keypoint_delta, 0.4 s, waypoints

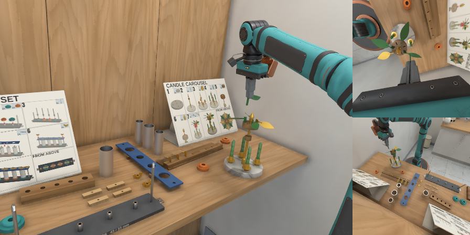R 299 221 1001, 12 99 9, -55 -1 83, 1. Camera 517, 3 32 95, 100 -8 0

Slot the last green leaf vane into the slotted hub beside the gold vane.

R528512472501500480524500478
